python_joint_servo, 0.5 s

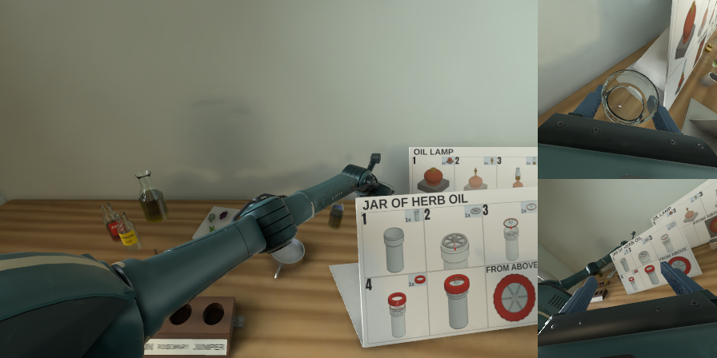R joints -10 44 61 111 -52 88 -20, 326 -410 310, 60 80 -7, 72 -57 -39, 110. L joints 73 -5 -48 24 -130 36 -7, 781 4 114, 73 -37 -58, -45 -89 0, 75. Torso joints 347. Base. Head 30 30. Camera 107 45 500, 75 43 -50, 50 -87 0
right.servo_j([-0.173, 0.768, 1.065, 1.936, -0.916, 1.541, -0.342])
right.gripper.move(0.110)
left.servo_j([1.278, -0.095, -0.840, 0.420, -2.273, 0.625, -0.122])
left.gripper.move(0.075)
torso.move(0.347)
base.move(0.000, 0.000, 0.000)
head.move(0.524, 0.522)

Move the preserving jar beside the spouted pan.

right.servo_j([-0.173, 0.767, 1.068, 1.938, -0.915, 1.542, -0.341])
left.servo_j([1.267, -0.058, -0.856, 0.516, -2.305, 0.671, -0.055])
left.gripper.move(0.061)
